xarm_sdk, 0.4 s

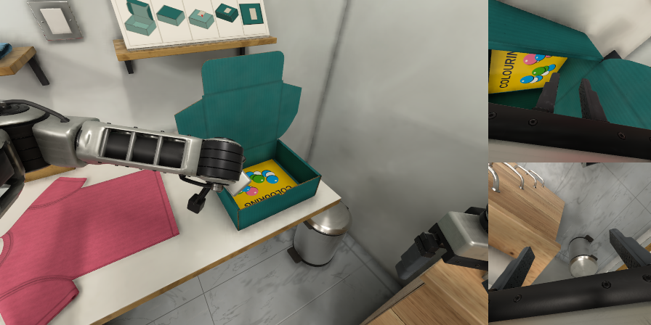R 312 -255 928, 0 0 -100, 0 100 0, 110. L 487 140 913, 66 19 -73, 38 75 54, 30. Base. Head 12 40. Camera 123 18 1263, 75 16 -64, 21 -98 0
right.set_servo_cartesian([312.1, -255.0, 928.1, 180.0, 0.0, 180.0])
right.set_gripper_position(850)
left.set_servo_cartesian([486.6, 139.7, 912.9, 143.5, 25.3, 135.7])
left.set_gripper_position(232)
base.move(0.0, 0.0, 0.0)
head.move(12.0, 40.0)

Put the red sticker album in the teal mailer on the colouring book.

right.set_servo_cartesian([312.2, -255.0, 928.2, 180.0, 0.0, 180.0])
left.set_servo_cartesian([487.7, 203.5, 912.7, 144.1, 28.8, 151.0])
left.set_gripper_position(245)
